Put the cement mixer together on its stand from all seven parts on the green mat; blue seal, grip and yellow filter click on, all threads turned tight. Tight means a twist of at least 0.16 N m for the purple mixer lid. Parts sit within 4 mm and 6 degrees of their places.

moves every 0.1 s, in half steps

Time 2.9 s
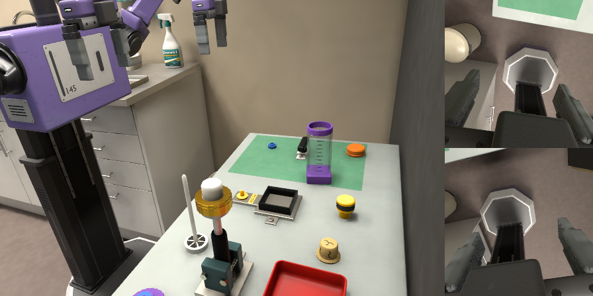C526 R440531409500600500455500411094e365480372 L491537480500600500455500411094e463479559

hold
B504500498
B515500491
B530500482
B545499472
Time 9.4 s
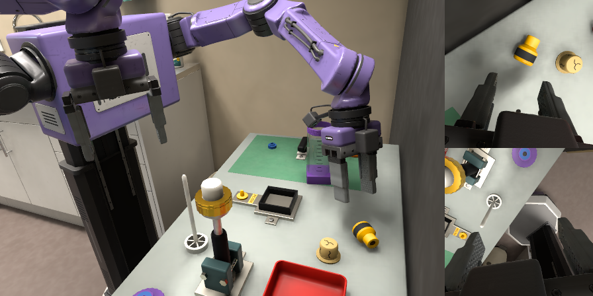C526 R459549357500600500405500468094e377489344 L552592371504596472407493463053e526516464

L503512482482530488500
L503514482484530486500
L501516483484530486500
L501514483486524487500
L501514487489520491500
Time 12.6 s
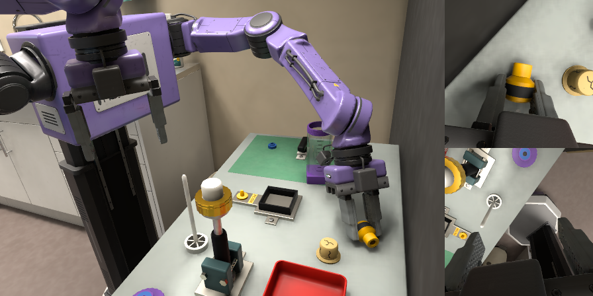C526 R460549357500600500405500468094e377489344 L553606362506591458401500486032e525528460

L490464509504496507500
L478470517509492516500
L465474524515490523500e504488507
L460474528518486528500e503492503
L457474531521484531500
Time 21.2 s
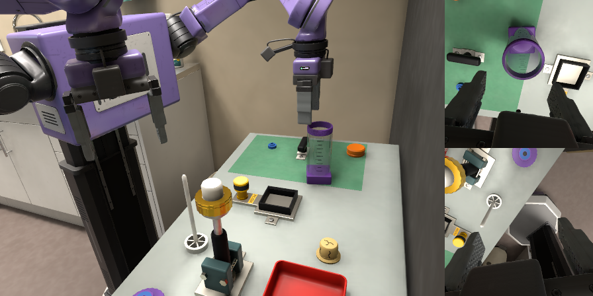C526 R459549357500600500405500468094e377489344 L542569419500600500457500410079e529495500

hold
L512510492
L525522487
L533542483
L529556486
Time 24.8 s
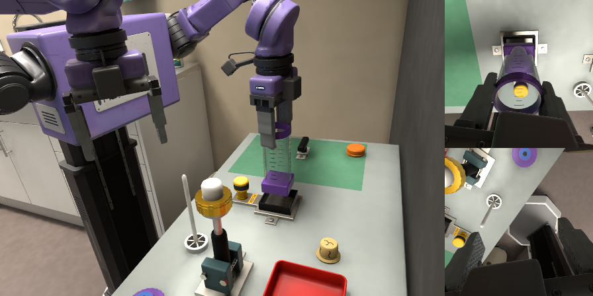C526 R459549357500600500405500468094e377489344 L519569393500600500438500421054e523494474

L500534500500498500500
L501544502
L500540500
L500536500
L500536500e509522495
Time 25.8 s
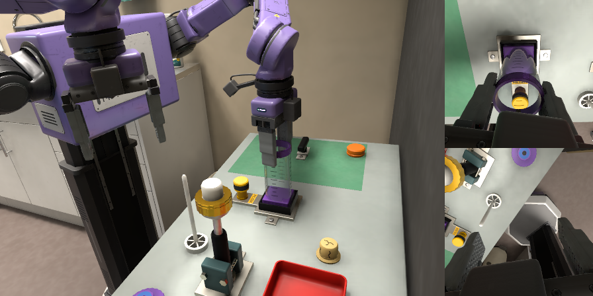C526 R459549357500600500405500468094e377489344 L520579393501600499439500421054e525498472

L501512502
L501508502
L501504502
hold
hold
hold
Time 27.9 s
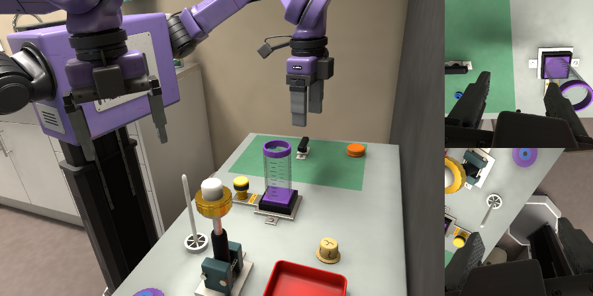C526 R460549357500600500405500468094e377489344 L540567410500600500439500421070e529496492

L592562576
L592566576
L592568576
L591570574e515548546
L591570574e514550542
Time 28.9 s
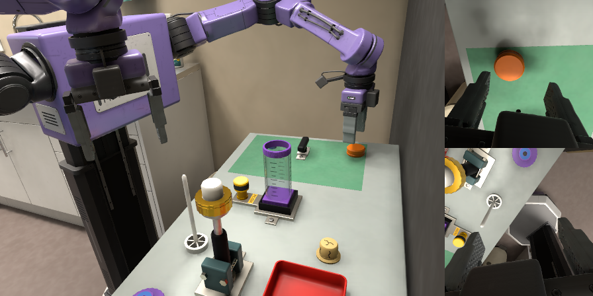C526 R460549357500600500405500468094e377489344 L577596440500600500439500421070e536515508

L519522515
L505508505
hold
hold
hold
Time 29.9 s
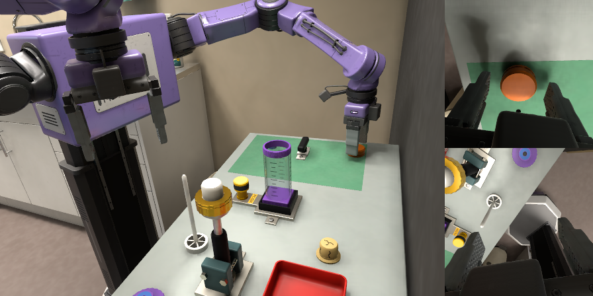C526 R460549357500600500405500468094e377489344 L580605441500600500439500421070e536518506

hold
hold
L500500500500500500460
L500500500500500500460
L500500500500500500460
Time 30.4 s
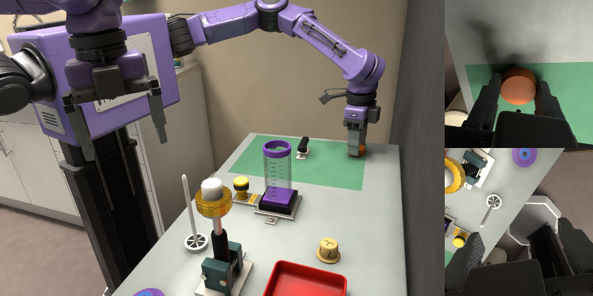C526 R459549357500600500405500468094e377489344 L579606441500600500439500421044e537519506

L500500500500500500490
L500500500500500500490
L500500500500500500490
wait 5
L495476495
L487450491e497482511
L468420474e493466512
L447406459e491458505
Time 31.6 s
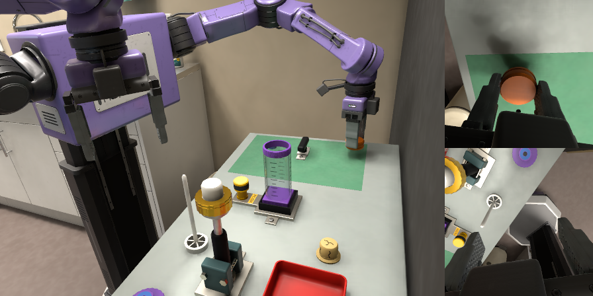C526 R460549357500600500405500468094e377489344 L577598439500600500439500421044e536516507

R498500501 L427404441e489450491
L417412434500500500500e488448480
L411422427e489452470
L408428424e487452462
L406432423e485454454
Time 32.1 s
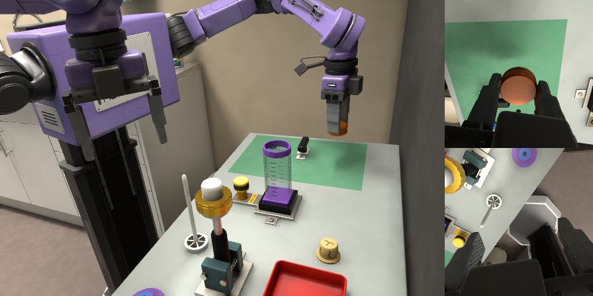C526 R459549357500600500405500468094e377489344 L559580425501600500439500421044e534506503

L403434421e482454449
L401436422e480456443
L401438420e477458440
L401442420e473460435
L401446420e468462432
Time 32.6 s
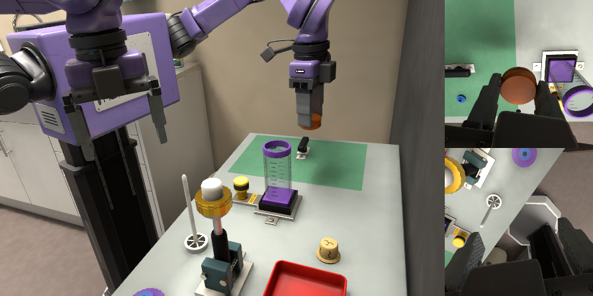C526 R459549357500600500405500468094e377489344 L538567408501600500439500421044e529496491

L398452418e465466429
L401460422e463472427
L417482434
L441502452
L468510474
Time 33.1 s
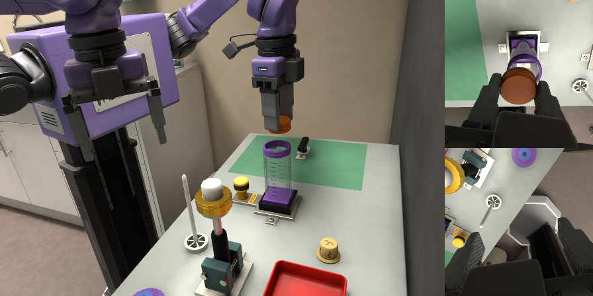C526 R459549357500600500405500468094e377489344 L520562394501600500439501421044e522491477

hold
hold
hold
hold
L500516500
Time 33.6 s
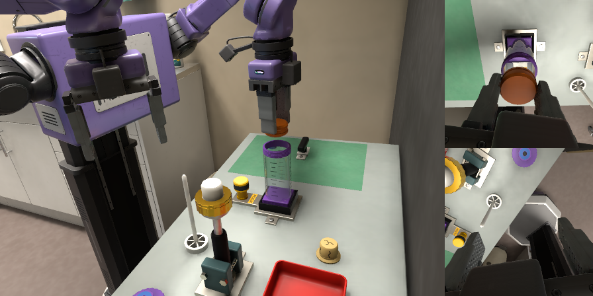C526 R459549357500600500405500468094e377489344 L519562393500600500439500421044e522491476

L499532498
L500542500
L500540500
L500532500e510518497
L500526500
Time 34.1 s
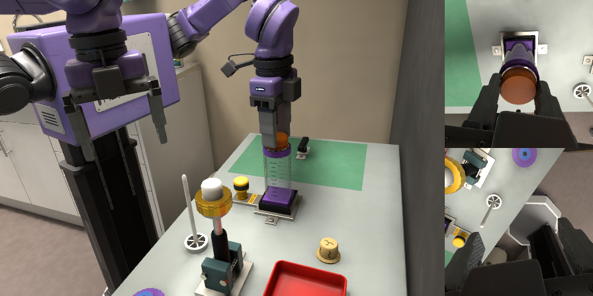C526 R459549357500600500405500468094e377489344 L519570393500600500439500421044e523493474

L500518500
hold
hold
hold
hold
L500498500500500500516
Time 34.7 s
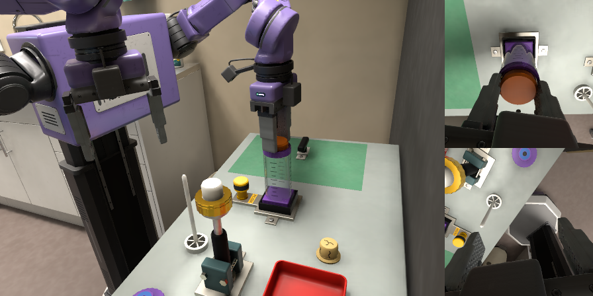C526 R459549357500600500405500468094e377489344 L519572393500600500439500421044e523495474

hold
hold
hold
R506504507500500500460 L499488502
R517512518500500500460 L499466504
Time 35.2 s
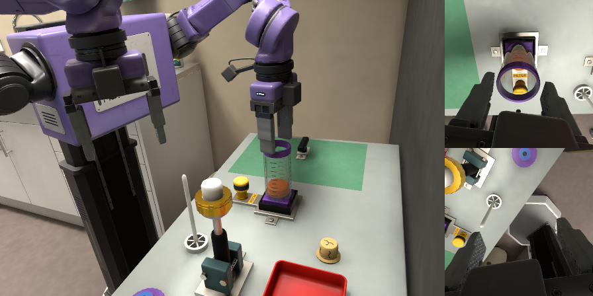C526 R460549357500600500405500468076e377489344 L519571393500600500439500421060e523495474

R534526534500500500460 L503448524
R551538548500500500478 L507442554
R562548557 L510464589500500500489e515478589
R565554563 L513496613e524492608
R557554555 L512530623e528510615
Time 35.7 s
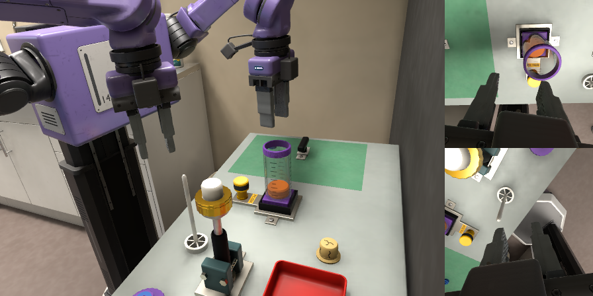C526 R469557366500600500405500468032e390487344 L521563405501600499439500421049e525490487

R542550538 L512550625e525522611
R522538521 L511562621
R508522508 L510568618
L508574616
L508576616e505554607
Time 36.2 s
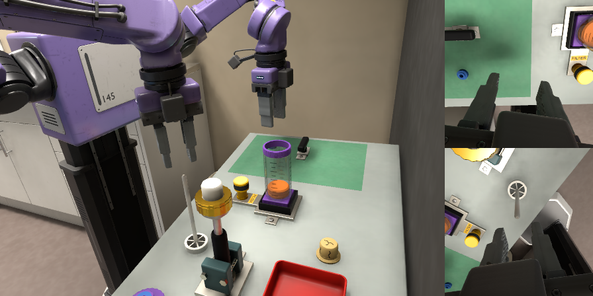C526 R475564371500600500405500468032e398488344 L523575430501600499439500421049e529496511

L510576616e499564608
L511576613e492574612
L510578611
L509580607
L507574593
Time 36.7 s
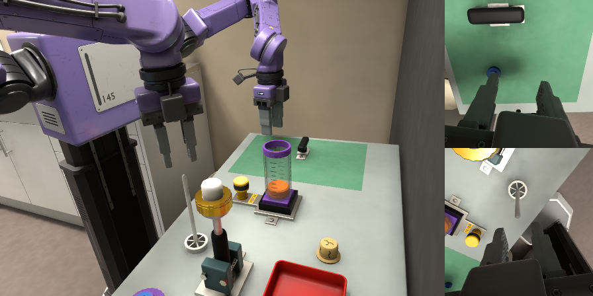C526 R475564372500600500405500468032e398488344 L526592454500600499439499421049e527511535

L506564573
L505546546
L502526522
hold
hold
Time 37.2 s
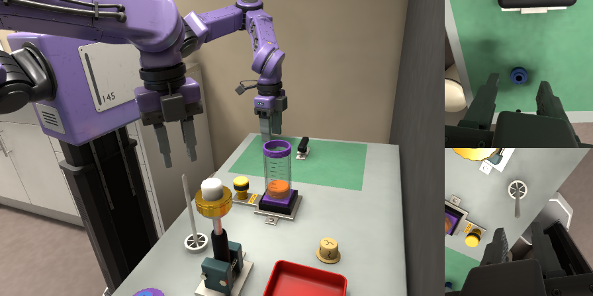C526 R475564372500600500405500468032e398488344 L527601464500600499439500421049e522521544

hold
hold
R502514493
R504532484
R505554480
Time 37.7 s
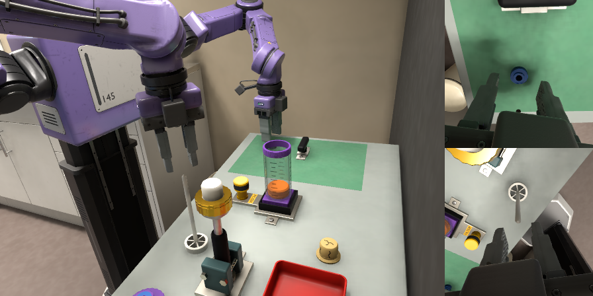C526 R475567370500600500405500468032e399489344 L526601464500600500439500421049e522521544

R505568482
R503574489
R502572493
R499562496
R499546498
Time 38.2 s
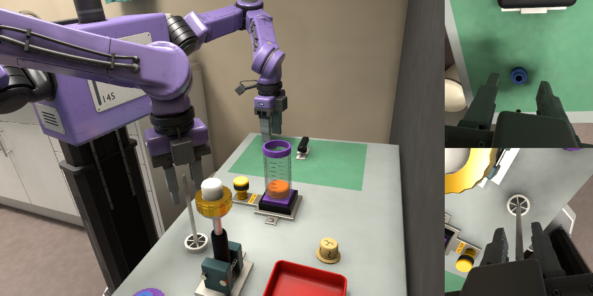C526 R476581368500600500405500468032e403495341 L527601464500600500439500421049e522521544

R500528500
hold
hold
R500500500498500501468
hold
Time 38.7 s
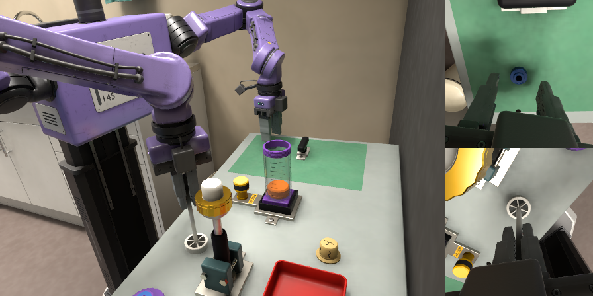C526 R476584368500600500405500468007e404496341 L527601464500600500439500421049e522521544

hold
hold
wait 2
R500476500
R502450501
R510416506
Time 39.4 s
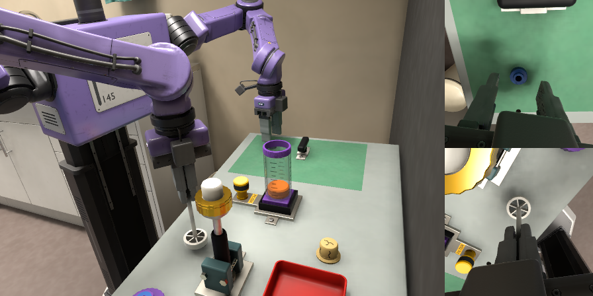C526 R476579368500600499405500468007e403495341 L527601464500600500439500421049e522521544

R518396514
R535384521
R548384530
R565394538
R577406545
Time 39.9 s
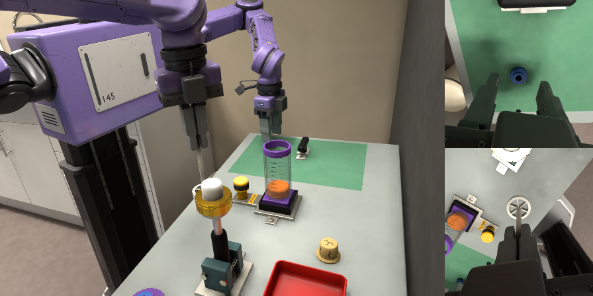C526 R485556373500600499405499468007e406486347 L526601464500600500439500421049e522520544

R587418550
R594428555
R599438557
R604446558
R604456560
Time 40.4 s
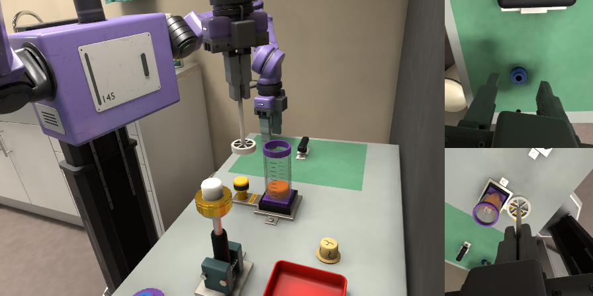C526 R506542385499600499405499468007e423482361 L527601464500600500439500421049e522520544

R602468559
R581492546
R557512532
R529518515
hold
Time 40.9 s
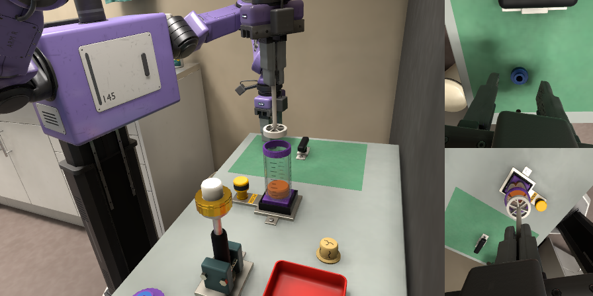C526 R520541393499600499405499468007e438486373 L527601464500600500439500421049e522520544

hold
hold
hold
R499516498e499500498
R501528498e500506494
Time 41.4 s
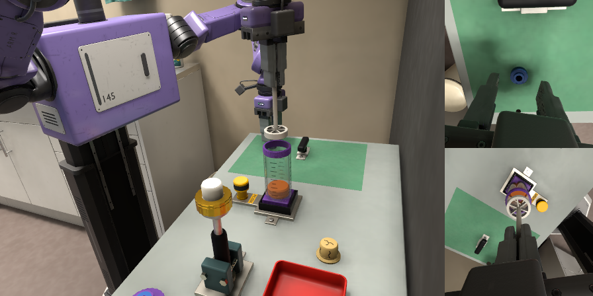C526 R520542393500600499405500468007e438486373 L527601464500600500439500421049e522520544

R499536498e502508491
R500534500502500499500e502510491
R500530500
R500526500
hold
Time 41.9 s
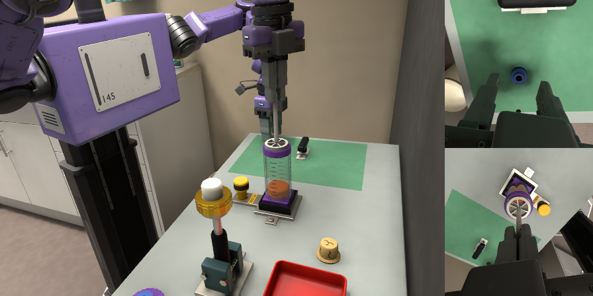C526 R520549393500600500405500468007e439488371 L527601464500600500439500421049e522521544

hold
hold
hold
R498522501
R500544500
R499568498
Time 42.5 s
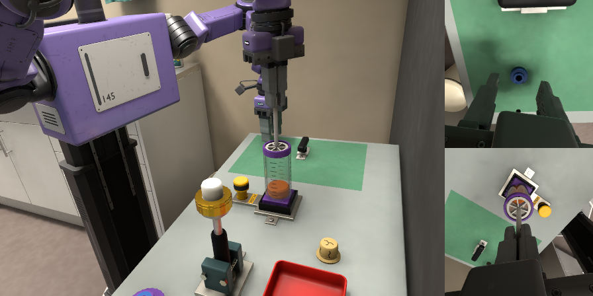C526 R520552393500600500405500467007e439489370 L527601464500600500439500421049e522521544

R499576498 L500500500
R499580498
R498576501
R500562500
R499544502
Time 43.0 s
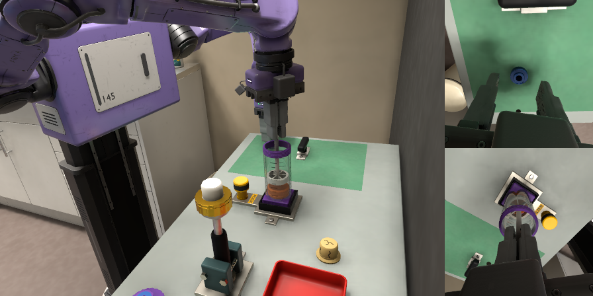C526 R520568393500600500405500468007e442496367 L527601464500600500439500421049e522521544

R500522500
hold
R500504500
hold
hold
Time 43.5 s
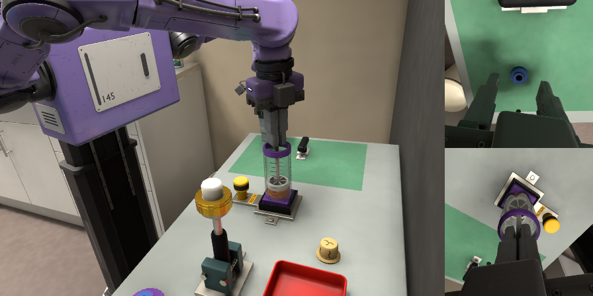C526 R520571393500600500405500468007e442497367 L526601464500600500439500421049e522521544

R500504500500500500525
hold
hold
hold
R498484501
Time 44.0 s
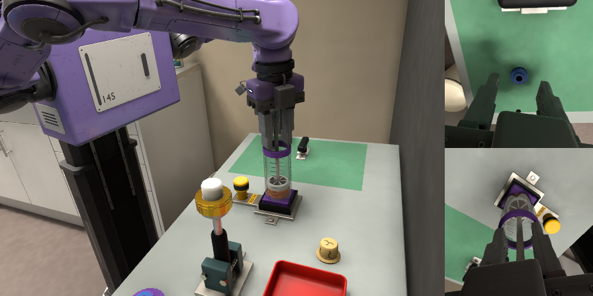C526 R520571393500600500405500468032e442497367 L527601464500600500439500421049e522521544

R498460501
R500424500500500500540
R500394500500500500540
R488380495500500500540
R467388484
